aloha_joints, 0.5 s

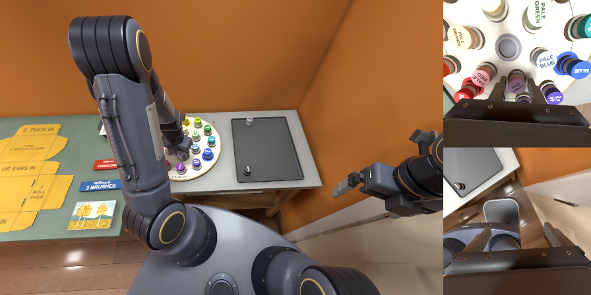R joints -19 -16 -2 120 -20 83 21, 261 -228 314, 0 0 -100, 0 -100 0, 110. L joints -6 30 -37 125 -1 21 -20, 331 330 47, 0 0 -100, 8 -100 0, 44. Torso joints 530. Base. Head 22 58. Camera 35 26 729, 49 20 -85, 38 -93 0
[-0.112, 0.525, -0.649, 2.189, -0.009, 0.364, -0.357, 0.40, -0.340, -0.279, -0.031, 2.093, -0.342, 1.447, 0.375, 1.00, 0.530, 0.000, 0.000, 0.000, 0.386, 1.015]

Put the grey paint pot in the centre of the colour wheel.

[-0.284, 0.466, -0.717, 2.129, -0.047, 0.523, -0.245, 0.40, -0.340, -0.278, -0.031, 2.093, -0.342, 1.447, 0.374, 1.00, 0.530, 0.000, 0.000, 0.000, 0.385, 1.014]
